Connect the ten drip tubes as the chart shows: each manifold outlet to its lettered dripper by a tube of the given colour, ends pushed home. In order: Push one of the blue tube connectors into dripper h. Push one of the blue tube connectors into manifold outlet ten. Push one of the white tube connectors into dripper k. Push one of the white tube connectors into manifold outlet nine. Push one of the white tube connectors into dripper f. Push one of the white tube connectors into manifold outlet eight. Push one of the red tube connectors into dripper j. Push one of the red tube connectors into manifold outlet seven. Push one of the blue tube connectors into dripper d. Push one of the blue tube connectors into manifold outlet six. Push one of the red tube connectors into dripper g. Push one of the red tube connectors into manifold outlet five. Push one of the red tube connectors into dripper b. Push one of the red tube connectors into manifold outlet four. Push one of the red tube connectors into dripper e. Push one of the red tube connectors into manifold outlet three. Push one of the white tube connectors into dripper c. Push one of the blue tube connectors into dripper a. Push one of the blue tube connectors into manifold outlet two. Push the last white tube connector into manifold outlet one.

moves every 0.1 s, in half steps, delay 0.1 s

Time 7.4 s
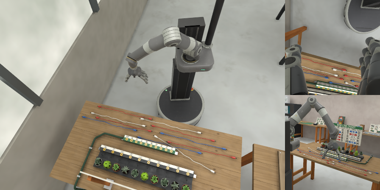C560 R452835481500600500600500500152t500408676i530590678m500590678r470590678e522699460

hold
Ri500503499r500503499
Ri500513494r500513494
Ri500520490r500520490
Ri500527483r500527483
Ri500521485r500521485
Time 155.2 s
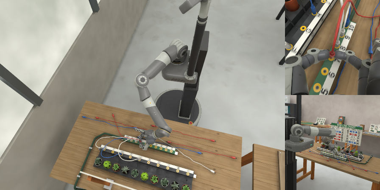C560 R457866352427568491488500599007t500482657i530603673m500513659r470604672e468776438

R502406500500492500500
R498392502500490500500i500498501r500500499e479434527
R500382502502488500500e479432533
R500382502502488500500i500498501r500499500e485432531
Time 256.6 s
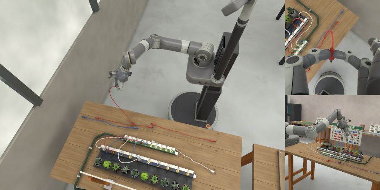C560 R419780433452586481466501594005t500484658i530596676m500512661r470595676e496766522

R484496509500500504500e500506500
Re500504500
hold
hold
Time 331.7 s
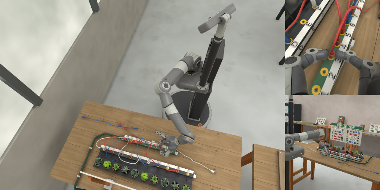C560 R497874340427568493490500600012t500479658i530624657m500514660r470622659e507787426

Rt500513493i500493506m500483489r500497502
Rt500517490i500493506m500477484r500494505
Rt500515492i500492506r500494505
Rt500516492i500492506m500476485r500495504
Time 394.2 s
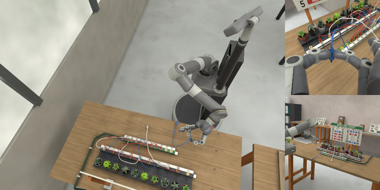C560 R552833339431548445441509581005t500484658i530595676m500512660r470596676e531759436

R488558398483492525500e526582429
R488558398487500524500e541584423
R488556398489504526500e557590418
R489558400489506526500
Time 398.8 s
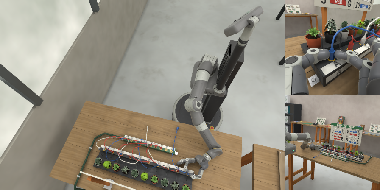C560 R546873292419506442442500581012t500480658i530595676m500516660r470596676e562811401

Rt500496500i500521488r500519489
Rt500499500i500518488r500516489
R504498504t500501500i500513490r500510492
R508494508i500508493r500509493
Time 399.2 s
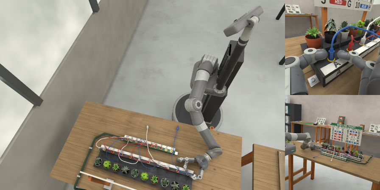C560 R546873292419506442442500581023t500475658i530618663m500521660r470617664e562811401

R516484511504500498500i500505496r500506495
R525472519508498494500
R525460533514494490500i500501499r500502498
R520456551521492483500
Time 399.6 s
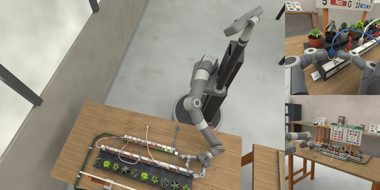C560 R551868297421513440439498579022t500476658i530624657m500521660r470624658e556803403

R510460568529490477500
R497470586535486473500
R484484603539482471500e405408593
R476496613539480469500e404420611
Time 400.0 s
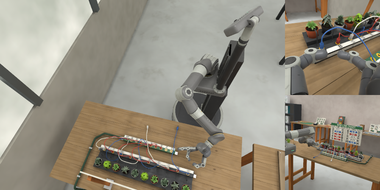C560 R552862312431538439431492572022t500476658i530624657m500521660r470625657e544787413

R472504615539480469500t500501500m500499500e412432621
R472506613541482469500e426438625
R472508611543482468500e442448622
R474506605543482470500e456456614
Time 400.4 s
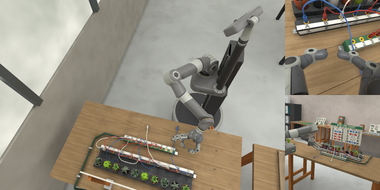C560 R546864340454572448418489557020t500477658i530624657m500521660r470625657e522769444

R473506601543484470500e467464601
R475506597545486470500e477474585
R475506593545486470500e481488573
R475506591545484470500e482500563
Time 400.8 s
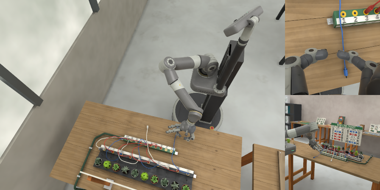C560 R542866360473591467411490545020t500477658i530624657m500521660r470625657e517764460

R475512587541484471500e484512549
R481520577535486473500e483522535
R484528561529490479500e487526516
R487534542522492485500
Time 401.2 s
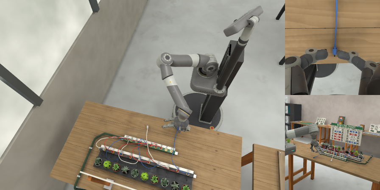C560 R537870380496600494405498532020t500477658i530624657m500521660r470625657e512767472

R493532524514496492500
R498528512
R500518504502500498500
R500508500
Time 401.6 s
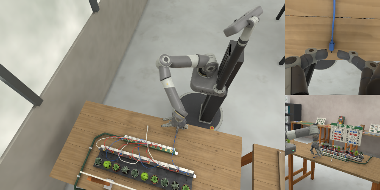C560 R536876383500600500405500530020t500477658i530624657m500521660r470625657e511771472

hold
hold
hold
R500508500
R500520500
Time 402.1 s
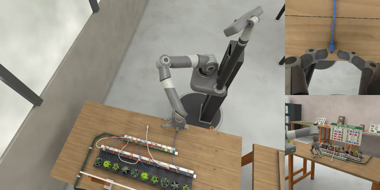C560 R536876383500600500405500530020t500477658i530624657m500521660r470625657e511772472

R500530500500502500500
R500534500e494526494
R500532500
R500524500
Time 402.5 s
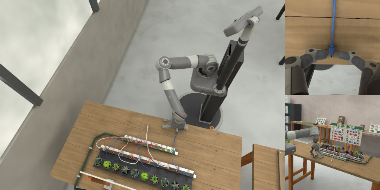C560 R536883383501600500405500531020t500477658i530624657m500521660r470625657e509777470

R500516500
R500510502
R500506500
R500502500
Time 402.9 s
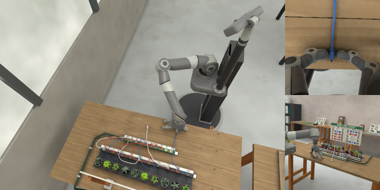C560 R536887383500600500405500531020t500477658i530624657m500521660r470625657e509778470

hold
Rt500504500m500496500
Rt500505500m500495500
Rm500495500
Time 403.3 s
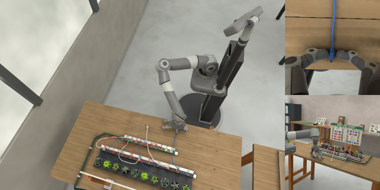C560 R536887383500600500405500531015t500480658i530624657m500518660r470625657e509778470

R500500500t500504500m500495500
Rt500504500m500495500
Rt500499499m500499499
Rt500501498i500498502m500495497r500497502
Rt500503498i500496504m500494497r500495504
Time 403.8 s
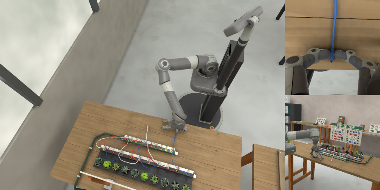C560 R536887383500600500405500531009t500482658i530624657m500515660r470625657e509778470

Ri500495505r500495504
Rm500497499r500497503
Ri500499501m500496499r500497503
Rt500503498m500495498r500496503
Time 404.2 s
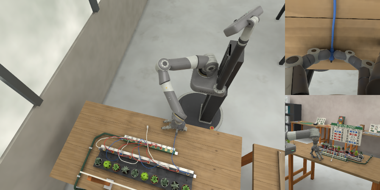C560 R536887383500600500405500531006t500483657i530620662m500513659r470620661e509778470

Rt500504498i500499500m500494497r500496503
hold
Rt500505498i500498501m500492497r500497502
Ri500495504m500491496r500496503
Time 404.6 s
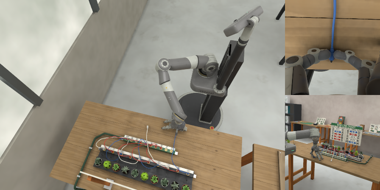C560 R536887383500600500405500531006t500483657i530618662m500512660r470617664e509778470

R500496500500500502500t500506497i500494504r500496503
R500490500498502504500t500507497i500494504m500490495r500496503
R502478498492502508500t500508496i500496503m500489494r500496502
R500462496486504514500
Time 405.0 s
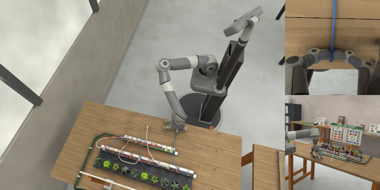C560 R536886383498600500405499531006t500483658i530612666m500512660r470613666e510777470

R494442490481506525500t500508496i500498502m500487493r500498501e515444516
R489428482475508533500e522432511
R487418472471510537500t500509495i500497502m500485492r500498502e530424505
R483412465469510539500e534426497
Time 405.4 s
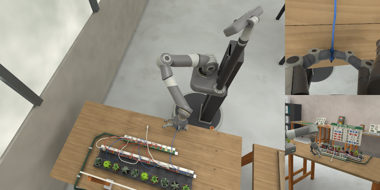C560 R534872379477596483409485538005t500484658i530610668m500512660r470610668e515761473

R479410461467510539500t500510494m500484490r500497502e536434491
R476414457465510537500e533444485
R472426449465508537500t500511494i500498501m500483489r500497502e527464475
R466440441463510535500e519486461
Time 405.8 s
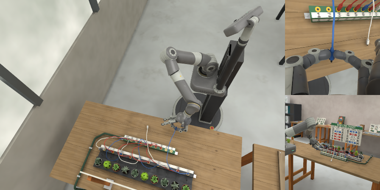C560 R529854371453581466417472549005t500484658i530608669m500512660r470607670e520750471

R458458429461512531500t500512493i500497502m500481488r500497502e506512448
R451472422459512529500i500496502e498536438
R449488418457514526500t500513493m500480487r500497501e490558432
R449498418453514522500e486576432
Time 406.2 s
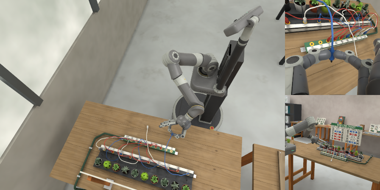C560 R520843355433555451429470564005t500484658i530605671m500512660r470604672e523752461

R456520429453512520500t500513492i500498501m500478486r500498501e482596435
R464544447453510520500
R479566467457508518500t500514491i500497501m500477484r500498501
R489580484462504513500i500497501m500476484r500497502
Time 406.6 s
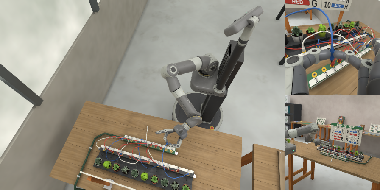C560 R510846340422526443439486578005t500484658i530602673m500512661r470602673e519771447

R498582496472502511500
R500574502482502509500t500515490i500498501m500475482r500497501
R500558502490500504500
R500542502t500516490i500497502m500474481r500497501
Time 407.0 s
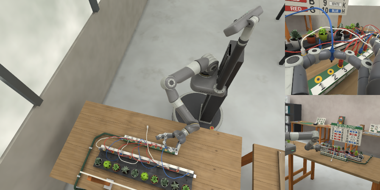C560 R509863337419507442442500581005t500484658i530598674m500512661r470598675e519797439

R500528504
R500518502
hold
hold
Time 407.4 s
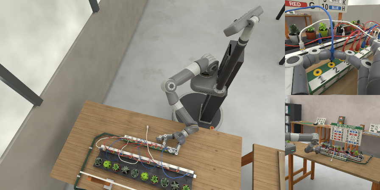C560 R509868337419506441441500581005t500484658i530596676m500512661r470596675e519800438

Ri500499500r500499501
hold
R500502500
R500504500
R500506500
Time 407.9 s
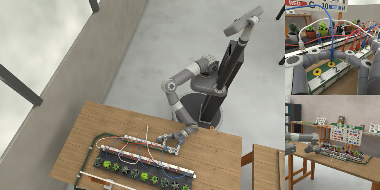C560 R509869337419506441441500581005t500484658i530595676m500512661r470595676e519800438

R500508500
R500510500
R500512500
R500512500
